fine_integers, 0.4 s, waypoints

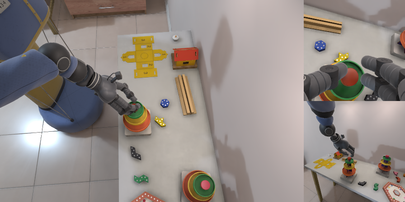R 760 -285 260, 65 6 -76, 35 -91 23, 20, tips 0 -22 177, 15 20 178, -15 21 178. Base. Camera 930 -605 1038, -11 40 -91, 97 24 -2
75991,-28462,26012,27869,6432,10471,2013,0,-2212,17666,1517,1977,17843,-1517,2125,17807,0,0,0

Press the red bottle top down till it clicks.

75988,-28453,26012,27868,6434,10465,485,0,-1416,17666,1517,1043,17849,-1517,1347,17809,-2,17,2
